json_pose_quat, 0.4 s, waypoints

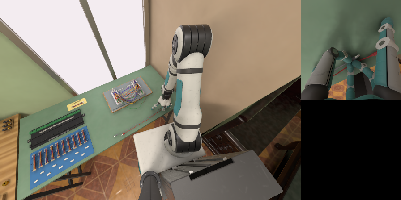R 394 -75 4, 0 0 -100, -97 -25 0, 5, tips 0 -9 133, 103 -32 138, 5 10 134, -7 8 134, -102 -32 139. Base. Camera 7 166 832, 50 -15 -85, -29 -96 0
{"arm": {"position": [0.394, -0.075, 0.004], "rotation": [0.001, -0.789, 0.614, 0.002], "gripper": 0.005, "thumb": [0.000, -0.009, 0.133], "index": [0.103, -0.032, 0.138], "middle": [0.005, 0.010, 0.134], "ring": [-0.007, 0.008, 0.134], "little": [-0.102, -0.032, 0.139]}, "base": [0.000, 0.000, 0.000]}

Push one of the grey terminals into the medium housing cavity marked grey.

{"arm": {"position": [0.394, -0.075, 0.001], "rotation": [0.000, -0.789, 0.614, 0.002], "gripper": 0.012, "thumb": [0.000, -0.015, 0.132], "index": [0.111, -0.036, 0.131], "middle": [0.009, 0.012, 0.132], "ring": [-0.009, 0.012, 0.132], "little": [-0.110, -0.036, 0.131]}}
